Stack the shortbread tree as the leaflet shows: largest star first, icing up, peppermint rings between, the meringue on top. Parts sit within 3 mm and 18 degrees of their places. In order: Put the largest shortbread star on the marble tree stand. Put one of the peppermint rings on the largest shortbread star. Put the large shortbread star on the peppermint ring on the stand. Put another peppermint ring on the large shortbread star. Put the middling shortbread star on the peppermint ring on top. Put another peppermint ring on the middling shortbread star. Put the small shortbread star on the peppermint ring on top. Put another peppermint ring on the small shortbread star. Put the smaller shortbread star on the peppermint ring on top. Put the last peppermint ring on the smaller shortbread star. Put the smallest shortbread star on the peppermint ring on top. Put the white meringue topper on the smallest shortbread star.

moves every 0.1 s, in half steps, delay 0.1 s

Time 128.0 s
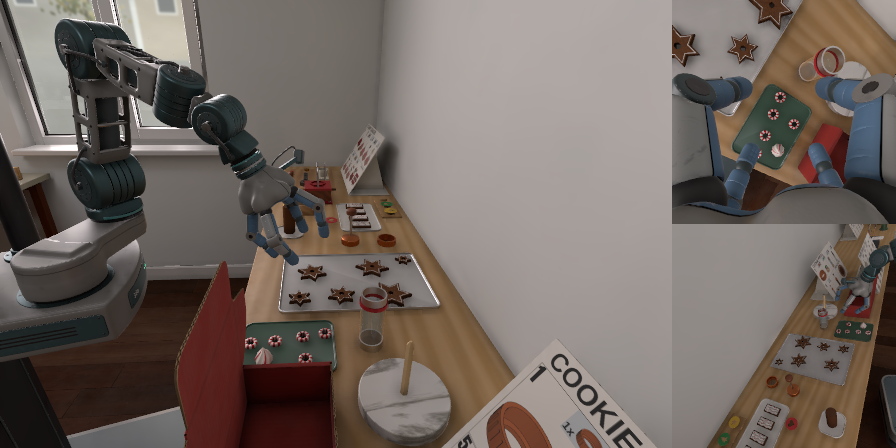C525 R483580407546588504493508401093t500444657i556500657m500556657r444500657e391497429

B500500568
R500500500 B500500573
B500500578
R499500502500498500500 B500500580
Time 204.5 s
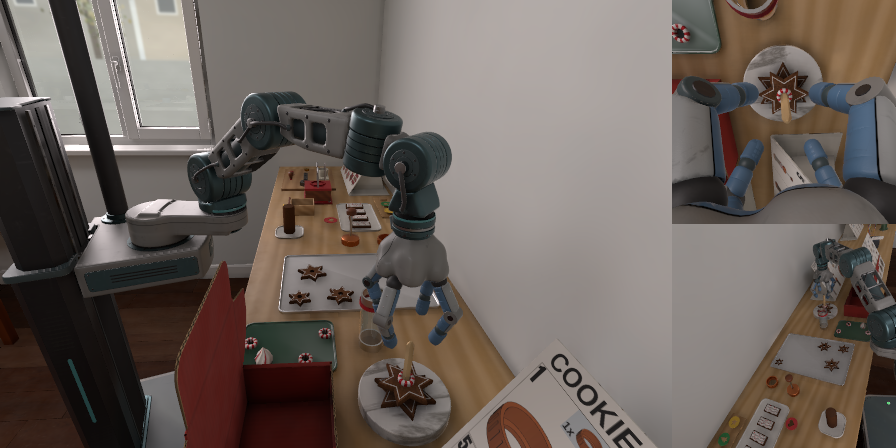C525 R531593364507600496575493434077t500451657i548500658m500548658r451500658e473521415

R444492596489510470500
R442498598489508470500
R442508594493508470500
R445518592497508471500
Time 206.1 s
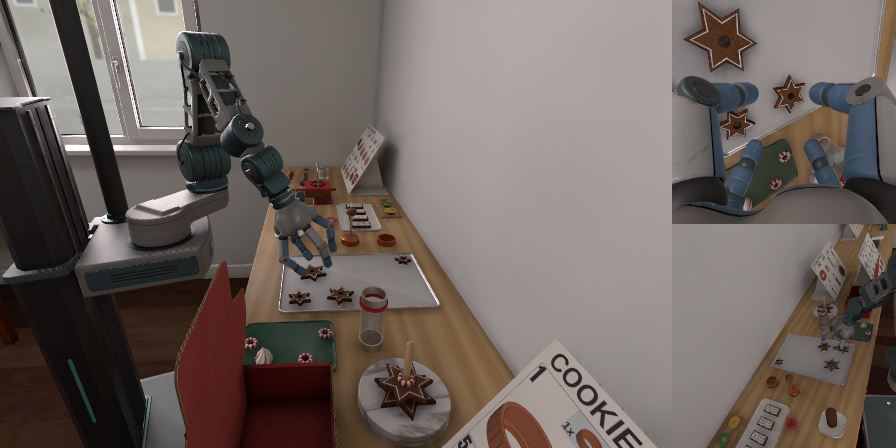C525 R490611441546589496550471418077t500451657i548500658m500548658r451500658e424497471

R464534571513504508500e482508511
R476530559510504516500e498508512
R494526538504502525500
R509522520499500530500
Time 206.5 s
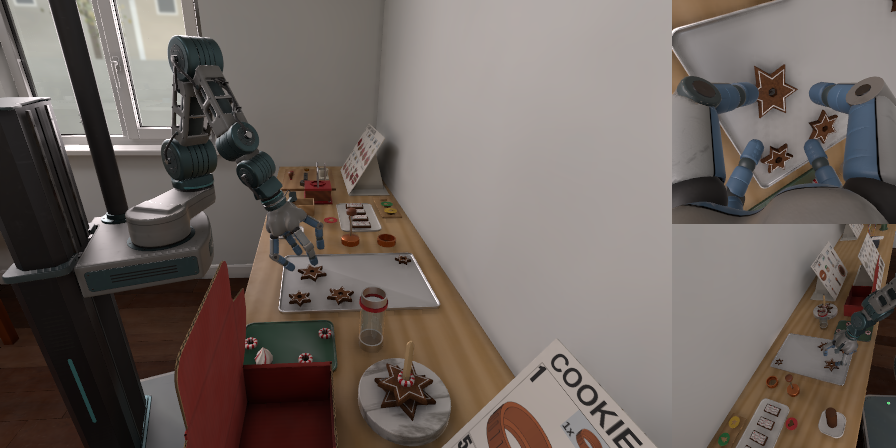C525 R482618456541591503548481414077t500451657i548500658m500548658r451500658e420499474

R519520509497500534500
R521518505496500536500
R522516501496500536500
R520516501495500532500
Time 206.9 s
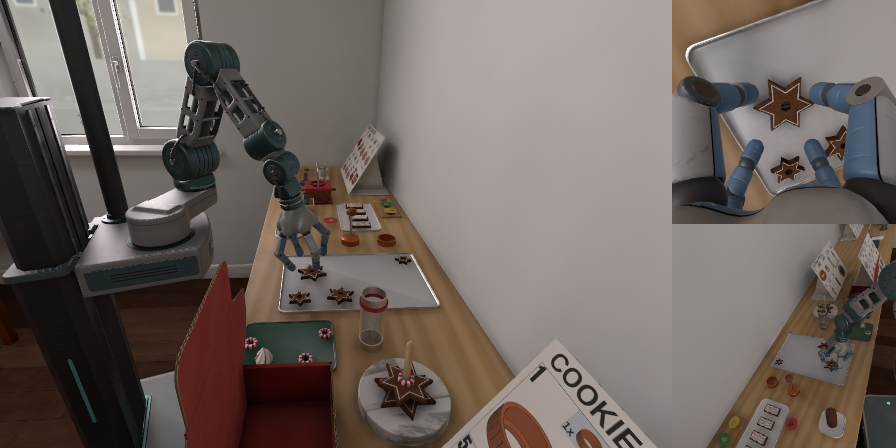C525 R484622459519598502551492414077t500451657i548500658m500548658r451500658e431502476

R514512502497500522500
R510508502498500514500
hold
hold
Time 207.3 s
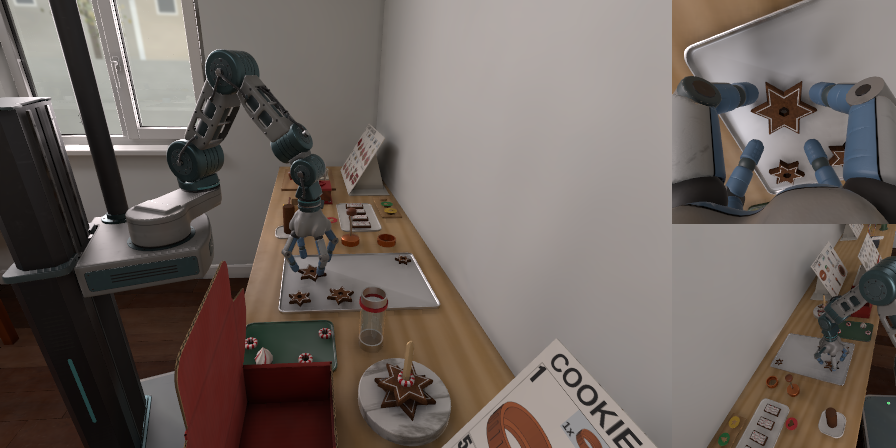C525 R487625459501600500552499414077t500451657i548500658m500548658r451500658e441506476

hold
R498504502
R498512502
R498518502
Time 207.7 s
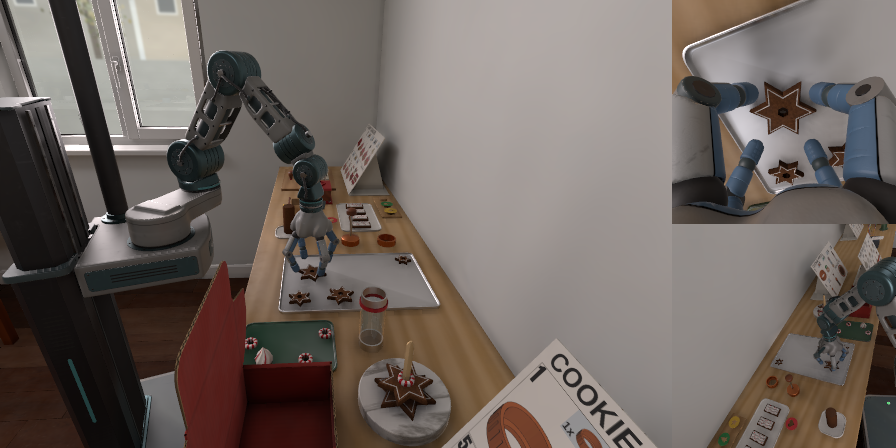C525 R487625459500600500552500414077t500451657i548500658m500548658r451500658e441506475

R500522500500498500500
R500522500
R500518500
R500514500
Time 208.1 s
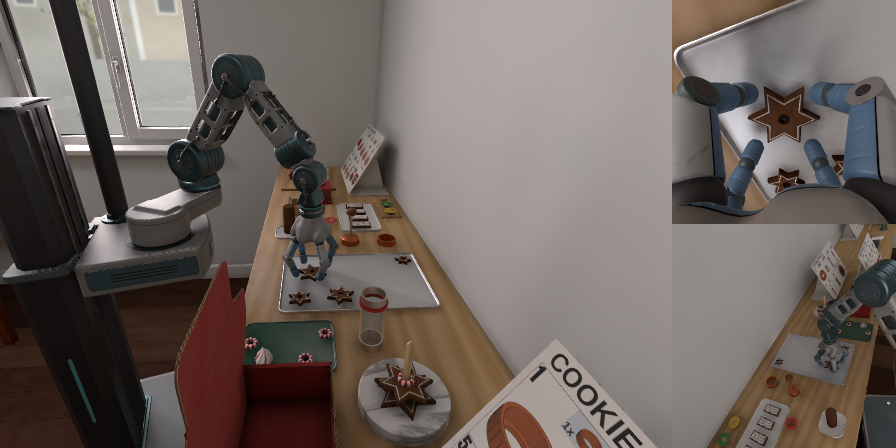C525 R486630460500600500552500415077t500451657i548500658m500548658r451500658e444508475

R500508500
hold
Rm500501500
Rt500505500i494500500m500494500r506500500
Rt500511500i488500500m500488500r512500500
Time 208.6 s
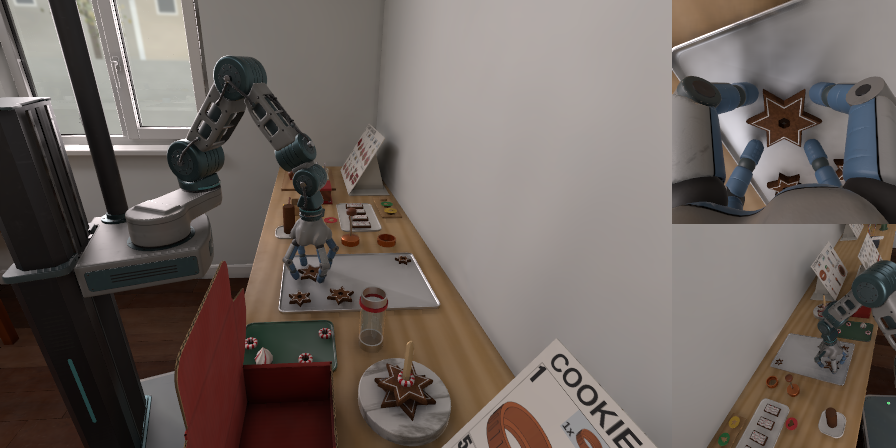C525 R486631460500600500552499415077t500452657i548500658m500548658r451500657e445508474

Rt500511500i488500500m500488500
Rt500511500i488500500m500489500r512500500
Rt500500499i498500499m500497499r502500499
Rt500500499i497500498m500497498r503500498
hold
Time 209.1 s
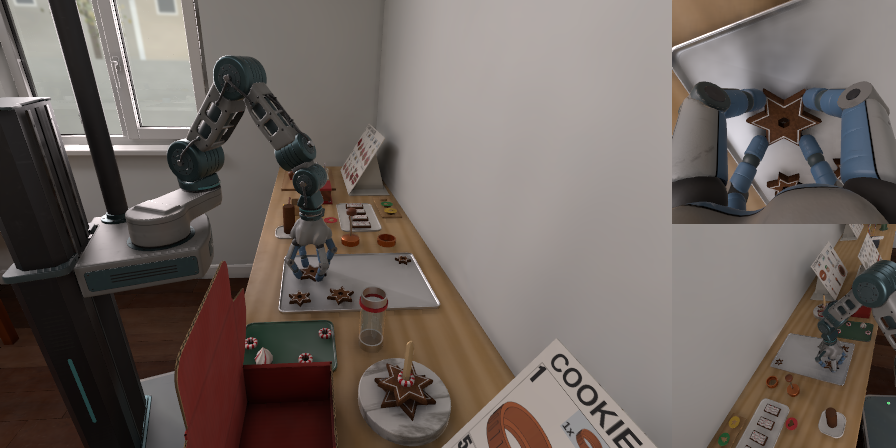C525 R487631460501600500552499415059t500461658i540500658m500539658r460500658e445508474

Rr502500499
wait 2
R500498502
R500492500
R503480494
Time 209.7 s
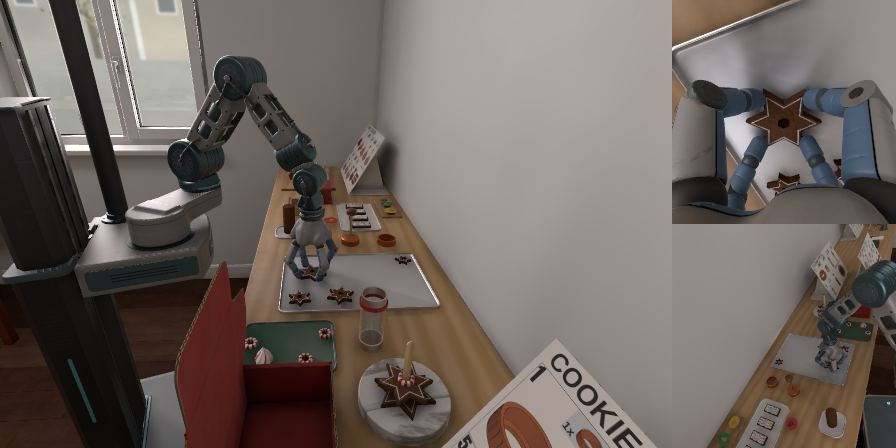C525 R486631460500600500552500415060t500460657i540500657m500539657r459500657e445508474

R510474485
R528478466500498500500
R540488450500494502500
R553494436500494502500
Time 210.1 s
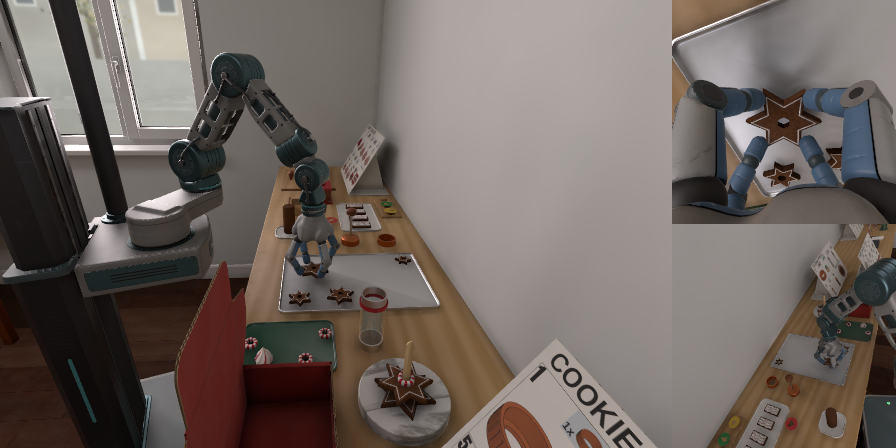C525 R489627456500600500553500415060t500460657i540500657m500539657r459500657e444507473

R558498428500494500500
R558500426500494498500e541528458
R553502432500492498500
R541506448
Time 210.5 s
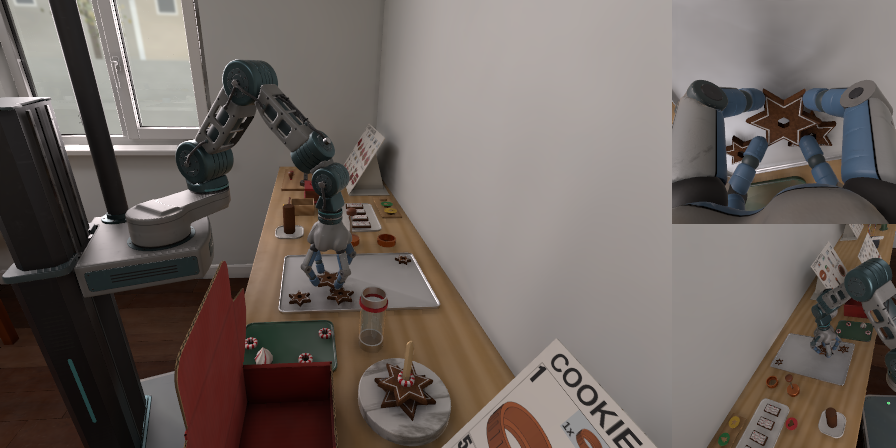C525 R500626442500600500557500418060t500460657i540500657m500539657r459500657e453511465

R530512462500496500500
R517512480
R505510493i498500500m500498500
Ri499500500m500499500r501500500
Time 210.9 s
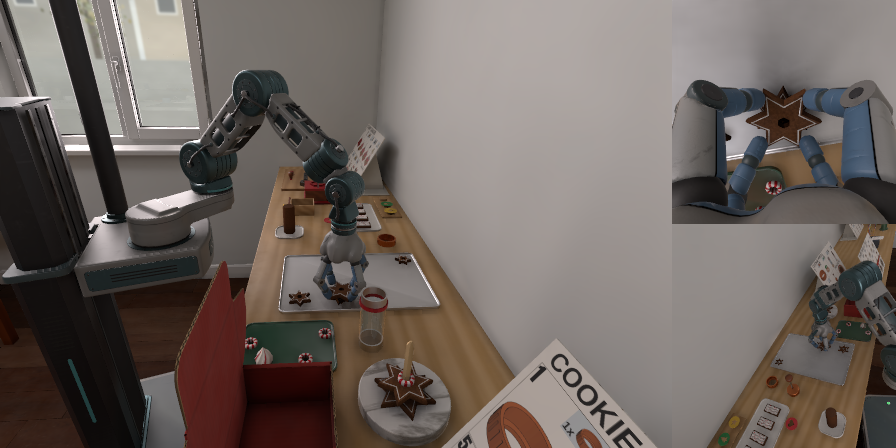C525 R507628433499600500560501420060t500460657i540500657m500539657r459500657e459516459

Rt500499500i501500500m500501500r499500500
Rt500497500i503500500m500503500r497500500
Rt500497500r497500500
hold
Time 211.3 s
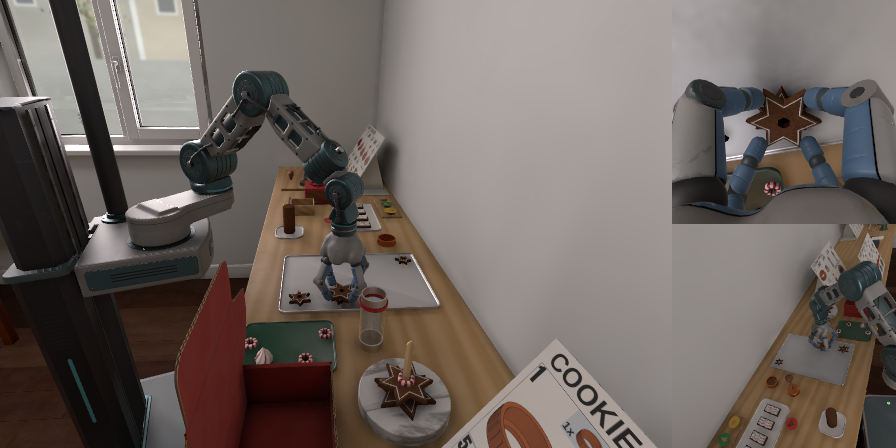C525 R507629433500600500560500420064t500458657i542500657m500541657r457500657e459516459

Rr499500500
R500504500t500499500i501500500m500502500
R500508500t500505500i495500500m500494500r505500500
Rt500511500i489500500m500489500r511500500
Rt500507500i493500500m500494500
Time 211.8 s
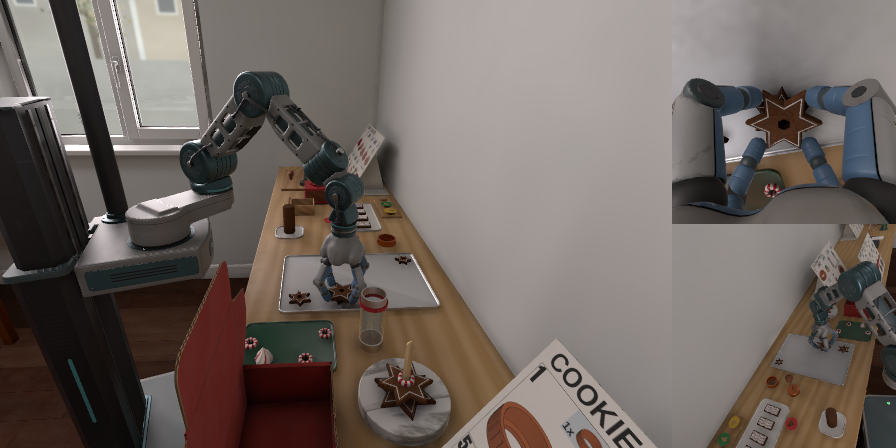C525 R507630433500600500560500420066t500457657i543500657m500542657r457500657e460516459

Rt500500499i497500499m500497498r503500499
hold
Rt500501499m500496498
hold
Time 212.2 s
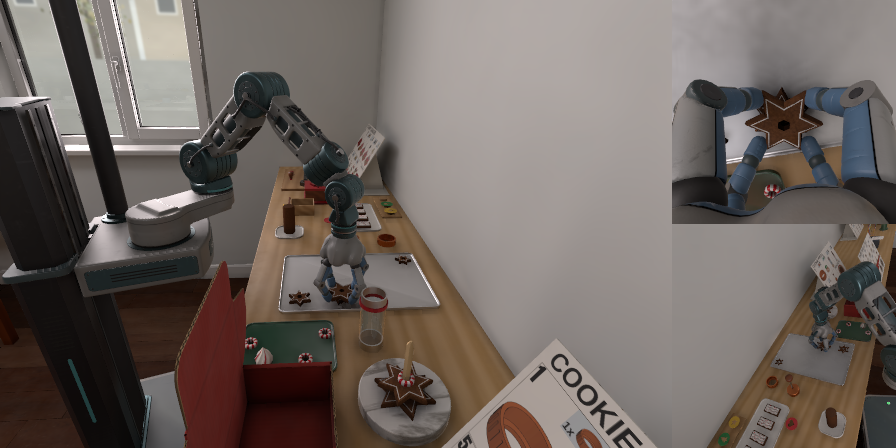C525 R507630433500600500560500420063t500459657i541500657m500541657r459500657e460516459

hold
R500492500i495500498m500495499r504500499
R500482500t500502499
R503466494i495500499
R504452486500502500500
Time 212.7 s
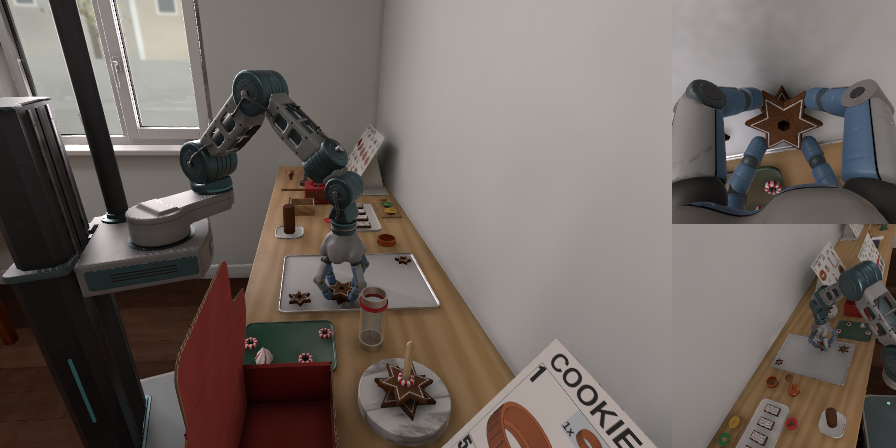C525 R507627433500600500560500420062t500459657i541500657m500541657r459500657e459515459

R511434471500504500500
R515424460500504500500
R518416448500506500500
R520414440500508500500
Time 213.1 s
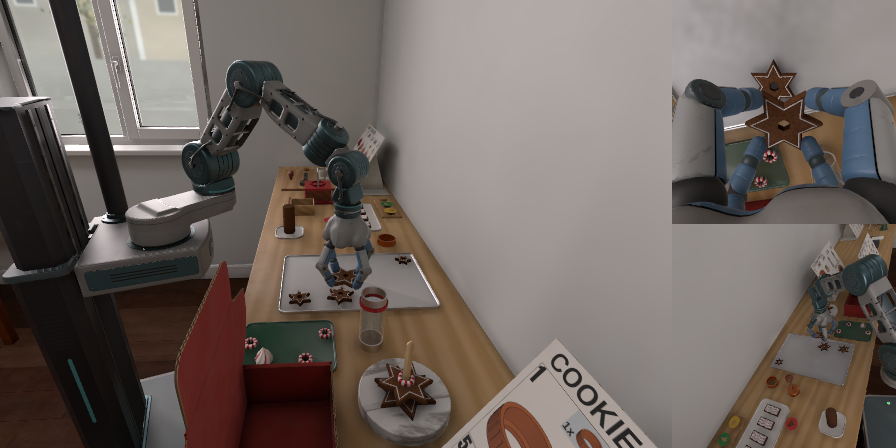C525 R509613427500600500558500418062t500459657i541500657m500541657r459500657e456511459

R523416435500508500500
R525426431500508502500
R529444422502508502500
R532462412502510500500
